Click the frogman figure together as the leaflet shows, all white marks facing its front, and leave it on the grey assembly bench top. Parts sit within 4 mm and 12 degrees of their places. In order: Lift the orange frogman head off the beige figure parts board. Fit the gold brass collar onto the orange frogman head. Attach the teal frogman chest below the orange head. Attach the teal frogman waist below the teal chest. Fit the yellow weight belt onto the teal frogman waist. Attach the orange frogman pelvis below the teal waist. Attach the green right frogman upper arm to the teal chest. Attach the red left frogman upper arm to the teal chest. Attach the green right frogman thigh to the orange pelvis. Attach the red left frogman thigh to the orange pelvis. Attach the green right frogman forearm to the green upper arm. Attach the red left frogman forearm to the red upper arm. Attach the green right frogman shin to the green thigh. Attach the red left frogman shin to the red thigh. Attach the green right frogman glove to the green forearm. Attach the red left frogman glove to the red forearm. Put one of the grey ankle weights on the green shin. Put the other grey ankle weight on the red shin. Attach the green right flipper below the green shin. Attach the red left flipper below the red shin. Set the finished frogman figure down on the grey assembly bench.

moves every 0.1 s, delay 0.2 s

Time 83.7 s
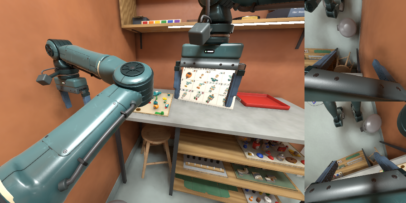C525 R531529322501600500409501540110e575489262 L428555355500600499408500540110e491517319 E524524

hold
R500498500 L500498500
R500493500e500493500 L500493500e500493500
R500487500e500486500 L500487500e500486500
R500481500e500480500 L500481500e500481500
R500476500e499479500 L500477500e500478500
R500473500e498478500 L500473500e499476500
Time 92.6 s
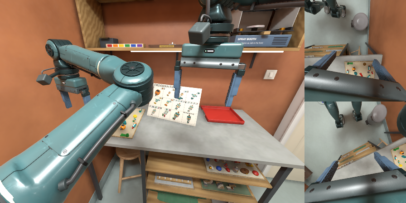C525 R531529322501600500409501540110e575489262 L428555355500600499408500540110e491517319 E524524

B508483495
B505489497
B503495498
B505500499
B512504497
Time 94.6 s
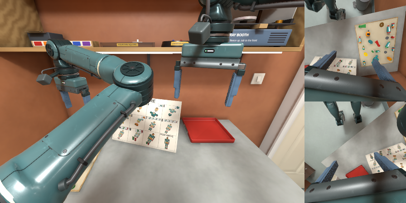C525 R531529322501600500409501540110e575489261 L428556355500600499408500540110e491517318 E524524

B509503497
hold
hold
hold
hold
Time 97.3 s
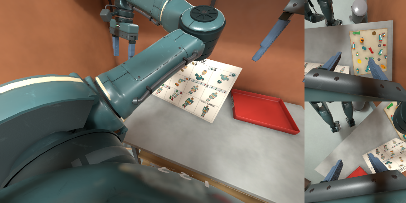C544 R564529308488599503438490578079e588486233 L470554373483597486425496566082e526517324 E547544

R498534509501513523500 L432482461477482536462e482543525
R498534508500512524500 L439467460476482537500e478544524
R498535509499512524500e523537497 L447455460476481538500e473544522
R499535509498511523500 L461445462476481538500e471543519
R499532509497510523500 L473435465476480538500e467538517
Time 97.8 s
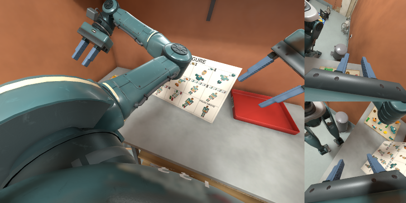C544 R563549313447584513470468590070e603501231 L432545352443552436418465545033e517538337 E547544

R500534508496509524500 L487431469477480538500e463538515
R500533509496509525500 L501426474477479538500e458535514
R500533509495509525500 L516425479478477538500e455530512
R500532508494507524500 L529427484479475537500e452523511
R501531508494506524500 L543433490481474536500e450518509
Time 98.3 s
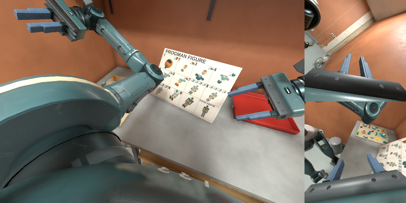C544 R562567318419554520502468595070e612524232 L424509335462481410438432540026e499558346 E547544

R501532508494505524500 L553439495483473536500e448511508
R502532508493504525500 L563448499486472536500e446503507
R502531508493503525500 L569458501490470536500e444496505
R502528507494502522500 L572471503494468536500e445487504
R502525506495501519500 L574482504498467536500e443478502
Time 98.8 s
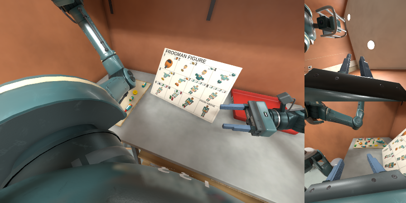C544 R563584323404516524522487597070e610551236 L451477332531450419470414541026e472566351 E547544

R501517504496500513500 L570495504503467536500e440471498
R500509502497500507500 L562506503507468536500e441463494
R500503501499500503500 L544516501510472533500
L531522500512475532500
L513527499511479529500
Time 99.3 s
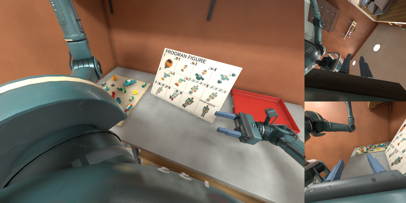C544 R563593325403494524524500597070e599567244 L484472334587487452505406533026e442553350 E547544

L495531497510481528500
L485534495509484527500e446468457
L484528495506488521500e465479467
L488519498503493513500e494496494
L491514502501497507500e511508511
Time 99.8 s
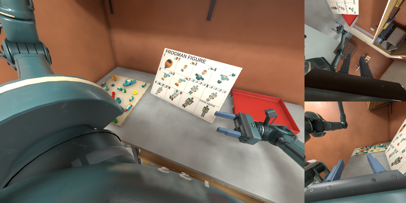C544 R564593325403493524524500597070e598568245 L488489334588547493547415525026e414534335 E547544

L491513503500498505500e515509515
L491512501500497506500e514509513
L491512501500497506500e513507511
L491512502500497505500
R500501500 L491513502500497506500
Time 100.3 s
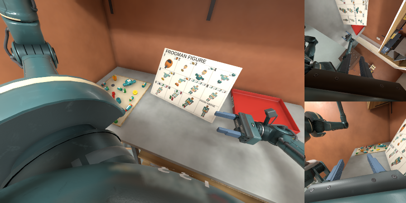C544 R563593325403493524524500597070e598568244 L483496334581558500556422527026e417536338 E547544

L490513502500497506500e502504503
Re500501499 L490512502500497505500e494505496
Re499501500 L491512503500497505500e488503491
Re499499500 L493510503499498504500e488503491
Re500498500 L495509502499499503500e492504493
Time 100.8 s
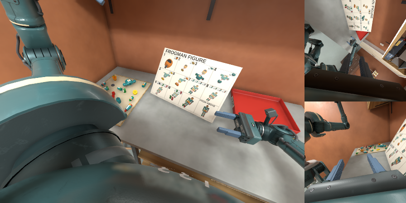C544 R563593325403493524524500597070e598567244 L478501335576565503561427530026e420539340 E547544

Re500498500 L496509503e493505494
Re500498500 L496509503499500502500e493505494
Re500498501 L496509503499499502500e493505494
L496509503499499502500e493503493
Re500502498 L496509504499499502500e493504493
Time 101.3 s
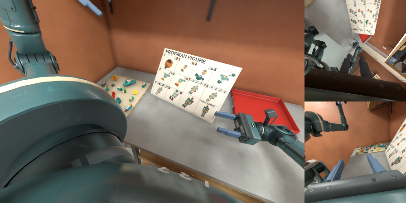C544 R563593325403493524525500597070e598567244 L476507337572569504564431533026e415541337 E547544

L495508504e494505494
L495508504500499502500e494504494
L496509503499499502500e495502494
L496509503499499502500e494505494
L496509503499499502500e494505494
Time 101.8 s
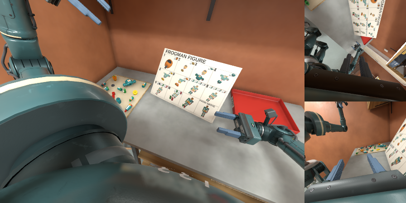C544 R563593325403493524524500597070e598568244 L473511338570571504566433534026e412544333 E547544

L496509503e495504494
L496508503500500502500e495503494
L494517507499500503500e492509490
L491540517498501505500e488520481
L489559525498503507500e486530475
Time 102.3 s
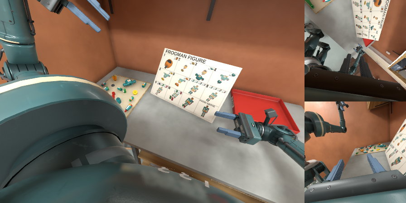C544 R563593325403493524524500597070e598568244 L471517340567574504568436536026e409546330 E547544

L490567527500506507500e487530472
L492568526503508507500
L493568524506510508500
L492570523508511509500
L489571520510513511500e494514479
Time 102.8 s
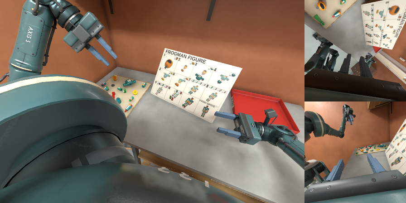C544 R563593325403493524524500597070e598568244 L467545352559581499577445531026e403559317 E547544

L485571517512516512500e493510478
L480570514513520514500e495510480
L475570511514523516500e497511481
L470568508514527518500
L466563504513529518500e496507479
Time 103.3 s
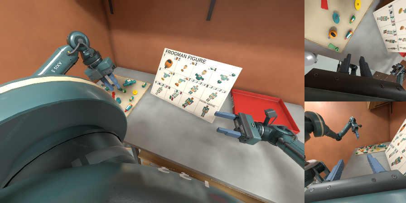C544 R563593325403493524524500597070e598568244 L458586362537593501593463493026e400567306 E547544

L467552501511528517500e498510480
L472539499508524514500e499509483
L479527498505519510500e501509487
L487516499503512507500e502509491
L495506500502506503500e502506496
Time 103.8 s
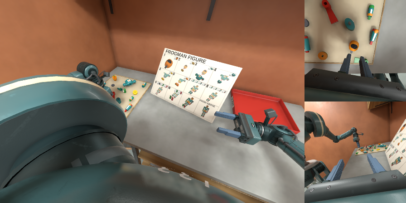C544 R563593325403493524524500597070e598568244 L442614364511599508584495446026e398572296 E547544

L499501500
hold
hold
L501502501
L502506503
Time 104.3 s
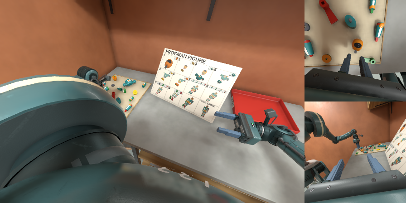C544 R563593325403493524524500597070e598567244 L439617363507599509579500439026e399574294 E547544

L502511504500501500500
L502515504501502500500
L502517503
L501516501
L500511500
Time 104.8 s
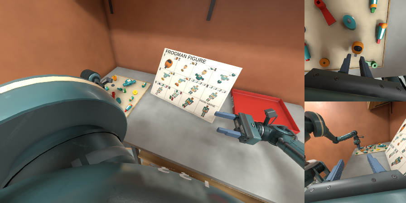C544 R563593325403493524524500597070e598567244 L440622365507599510578500438026e400575294 E547544

L500507500
L500503500
hold
hold
L500500500
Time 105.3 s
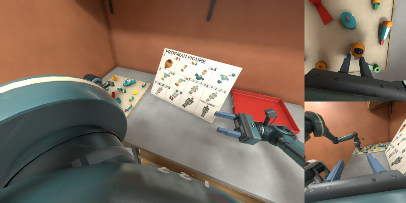C544 R563593325403493524524500597070e598567244 L440627365507599510578500438026e400576294 E547544

L500500500500500499474
hold
L500500500500500500500
hold
hold
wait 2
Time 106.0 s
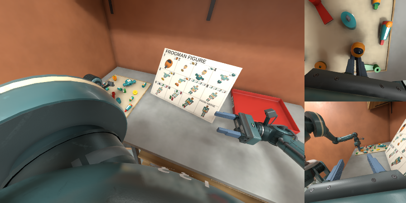C544 R563593325403493524524500597070e598567244 L440627365508599510578500438007e400576294 E547544

hold
L500495500
L501488500
L504478499500501500500
L511471496500503501500
L526471491500509502500
L541476486499514503500
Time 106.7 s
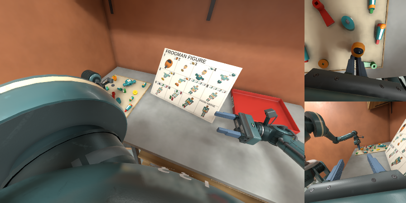C544 R563593325403493524524500597070e598568244 L442620365508599510577500437006e400575294 E547544

L552481482499517503500
L557483480499518503500
L560484480499519503500
L558485480499519502500
L552486482499517502500
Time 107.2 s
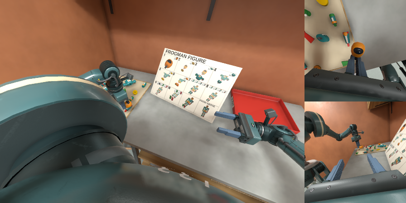C544 R563593325403493524524500597070e598568244 L467609356504600507557504418006e402569309 E547544

L546487484499515501500
L543488486499514501500
L542488487499513501500e543423540
L542488487499513501500e551431531
L547488485499515501500e561441525
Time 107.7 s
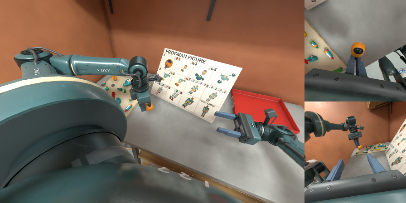C544 R563593325403493524524500597070e598567244 L493602347501600505530505405006e415542336 E547544

L554485484499517501500e569449518
L560484481498519501500e573460512
L562484480498519501500e572472506
L560485480498518501500e566482501
L557488482498517501500
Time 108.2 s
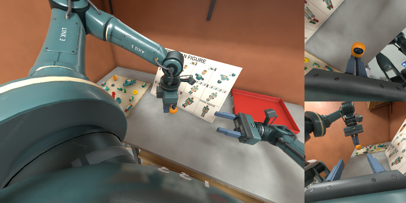C544 R563593325403493524524500597070e598568244 L520595338498600503499503400006e449512349 E547544

L551493484498514500500
L541501488499509500500
L528505492499504499500e528507498
L516506496e513511502
L507504499e504510503
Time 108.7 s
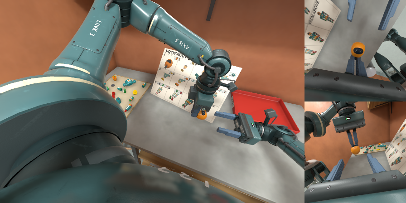C544 R563593325403493524524500597070e598567244 L545592330496600501476500403006e479506347 E547544

L503501500e501505502
hold
hold
hold
hold
hold
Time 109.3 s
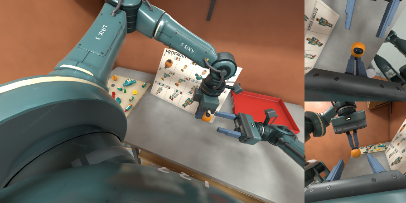C544 R563593325403493524524500597070e598567244 L548593329497600501475500403006e483509348 E547544

hold
R497499501
R493498503
R486497506501500500500
R481497508
R479497507
R479497506
R484498504
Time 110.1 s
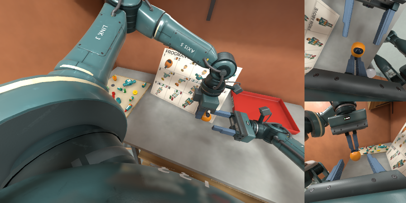C544 R558592327403493524524499597070e597567245 L548593329497600501476500403006e483509348 E547544

R491500503
R496500501
hold
hold
hold
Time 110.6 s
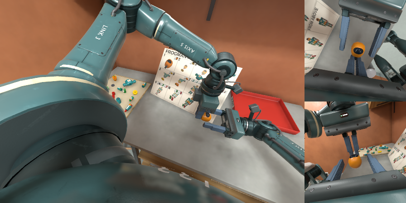C544 R551591329403493524524499597070e597568245 L548593329497600501476500403006e483509348 E547544

R500500500500500501460
R500500500500500501460
R500501500500500500460
R500500500500500500460
R500500500500500500460
R500500500500500500460
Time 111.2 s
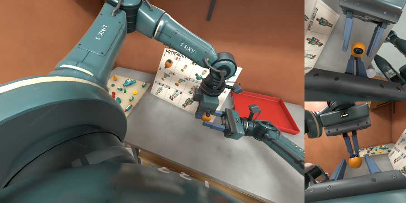C544 R551591329403492524524499597051e597568245 L548593329497600501475500403006e483509348 E547544

R500500500500500500464
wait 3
L500500500500500500540
L500500500500500500540
L500500500500500500540
L500500500500500500540
L500500500500500500540
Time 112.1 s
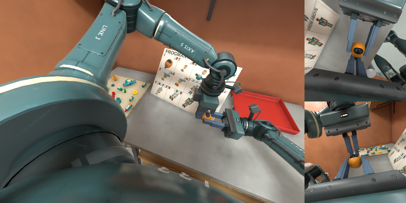C544 R551591329403492524525499597035e597568245 L548593329497600500475500403006e483509348 E547544

L500500500500500500535
hold
hold
hold
hold
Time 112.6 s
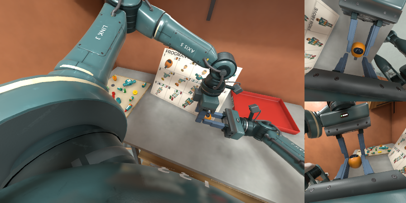C544 R551591329403492524525499597035e597568245 L548593329497600500475500403048e483509348 E547544

L499499500
L497496501
L492491502
L486486503500499500500
L476487506500495500500
L463493511500489500500
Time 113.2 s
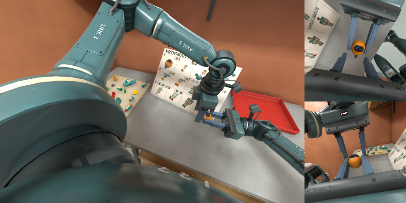C544 R551591329403492524525499597035e597568245 L546591329497600501475500403051e481508348 E547544

L451502515500485500500e447507505
L445508517501482500500e443505500
L441511518501480500500e437510496
L440511518500479500500
L442512517500480500500
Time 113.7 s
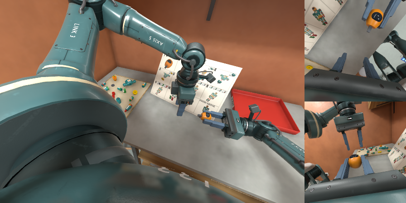C544 R551591329403492524525499597035e597568245 L526589335497600501496501400051e458508349 E547544

L445512516501482500500
L455510513500485501500
L471507508500490501500
L485503505500495501500
hold
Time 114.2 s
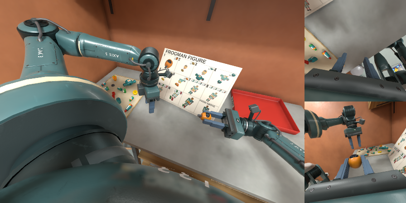C544 R551591329403492524525499597035e597568245 L499595343499600500528501404051e423528342 E547544

L499500502501499501500
hold
hold
hold
hold
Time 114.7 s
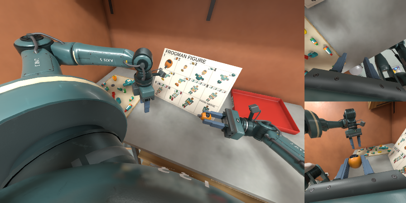C544 R551591329403492524525499597035e597568245 L493596345498600501535501406051e419534340 E547544

L499500502
L499500504
L499499505501499501500
L498499507
L497499509502499501500e501494499
L497499510502499501500e502492500
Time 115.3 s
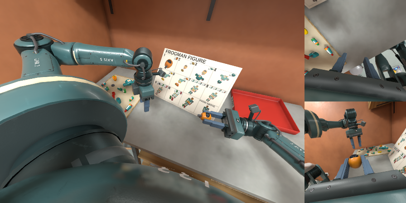C544 R551591329403492524525499597035e597568245 L493596347497600501535502406051e419534340 E547544

L496498512503498502500e501491500
L494498513502498502500e500493499
L493497516503497502500e498490498
L491497517503497502500e498488497
L489496519504496502500e497489496
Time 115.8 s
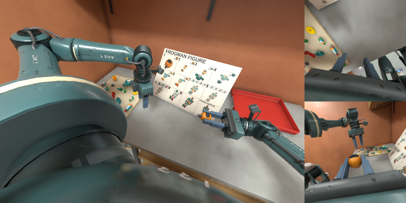C544 R551591329403492524525499597035e597568245 L490595353494600505538506408051e419530340 E547544

L486495521504495502500e497489495
L483494521504495503500e496488494
L481493522505494503500
L478493523505493502500e493489491
L474493523504492502500e492490490
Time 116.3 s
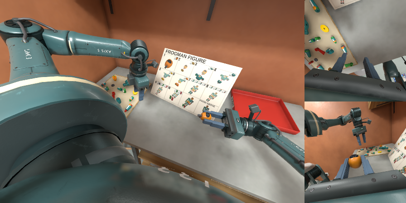C544 R551591329403492524525499597035e597568245 L485593362491599510544513411051e418524337 E547544

L471492522504491502500e490491488
L468492521504490502500e489492487
L466493520504490501500e488494486
L463494518504489501500e486496484
L461496515503489500500e486499483
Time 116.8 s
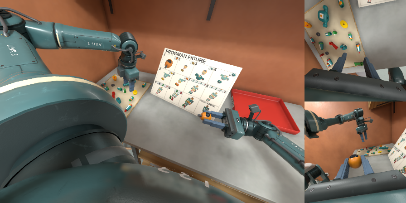C544 R551591329403492524525499597035e597568245 L469588375484597516557522421051e413519331 E547544

L459498513502488500500e485501482
L458500510502488499500e485503482
L459503507502488499500e485506482
L459506504501488498500e485509482
L461510500500488497500e486511482
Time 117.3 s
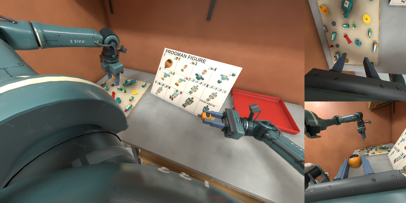C544 R551591329403492524525499597035e597568245 L450586382481597517571526434051e405518322 E547544

L463513497499489497500e487512483
L466516494498490496500e488515484
L470519493498490496500e489516485
L474521491498491496500e490517485
L477522490498492496500e491517485
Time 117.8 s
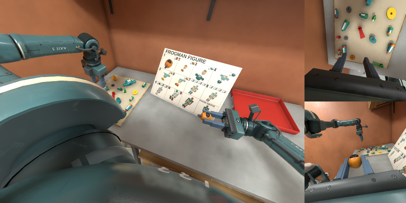C544 R551591329403492524525499597035e597568245 L428592382484598513586521453051e398525312 E547544

L481523490498492495500e493518488
L484524489497493495500e494518489
L488523489497494496500e495518490
L491522489497495496500e496517492
Re499500500 L494520491497496496500e498515494
